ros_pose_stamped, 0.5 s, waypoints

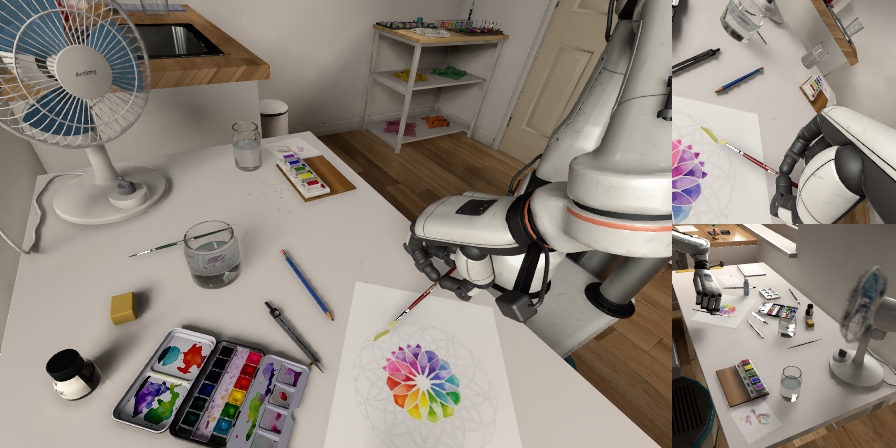R 352 35 48, -23 -5 -97, 19 -98 0, 0, tips 24 56 155, 27 77 156, 9 64 89, -15 61 80, -31 58 73. Base. Camera 686 247 436, -41 -66 -63, -87 48 7
pose: {position: {x: 0.3518, y: 0.0354, z: 0.0480}, orientation: {x: 0.988, y: 0.094, z: -0.120, w: 0.013}}
gripper: {position: 0.0000}
thumb: {thumb_x: 0.0242, thumb_y: 0.0561, thumb_z: 0.1548}
index: {index_x: 0.0266, index_y: 0.0772, index_z: 0.1562}
middle: {middle_x: 0.0094, middle_y: 0.0642, middle_z: 0.0890}
ring: {ring_x: -0.0146, ring_y: 0.0612, ring_z: 0.0800}
little: {little_x: -0.0310, little_y: 0.0583, little_z: 0.0734}
base: {forward: 0.0000, left: 0.0000, turn_left: 0.000}

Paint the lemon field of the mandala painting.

pose: {position: {x: 0.3669, y: 0.0339, z: 0.0440}, orientation: {x: 0.988, y: 0.094, z: -0.120, w: 0.013}}
thumb: {thumb_x: 0.0256, thumb_y: 0.0611, thumb_z: 0.1520}
index: {index_x: 0.0276, index_y: 0.0718, index_z: 0.1533}
middle: {middle_x: 0.0094, middle_y: 0.0642, middle_z: 0.0889}
ring: {ring_x: -0.0141, ring_y: 0.0613, ring_z: 0.0801}
little: {little_x: -0.0305, little_y: 0.0588, little_z: 0.0734}
base: {forward: 0.0000, left: 0.0001, turn_left: 0.000}
